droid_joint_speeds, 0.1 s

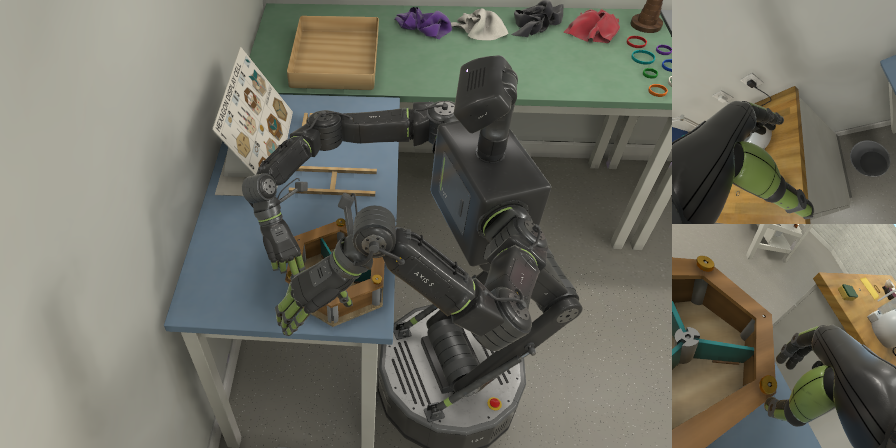R joints 87 19 -80 67 115 -76 -58, 522 1 990, 0 1 -100, -23 97 1, 44, tips 15 17 125, 24 76 125, 6 77 125, -10 40 66, -22 39 60. L joints 125 50 -81 74 87 -97 23, 523 341 1286, -1 0 -100, -100 0 1, 96, tips 15 12 123, 21 -106 124, 4 -106 125, -13 -107 122, -28 -104 102. Torso joints 407. Base. Camera 621 955 2207, -15 -65 -75, -97 26 -3

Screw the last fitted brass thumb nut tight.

[-0.02, -0.15, 0.06, -0.28, 0.08, -0.29, -0.47, 0.54, 0.000, 0.000, 0.000, 0.000, 0.000, 0.000, 0.000, 0.000, 0.000, 0.000, 0.000, 0.000, 0.000, 0.000, 0.000, 0.00, 0.00, 0.00, 0.00, 0.00, 0.00, 0.00, 0.00, 0.000, 0.000, 0.000, 0.000, 0.000, 0.000, 0.000, 0.000, 0.000, 0.000, 0.000, 0.000, 0.000, 0.000, 0.000, 0.000, 0.000, 0.000, 0.00]
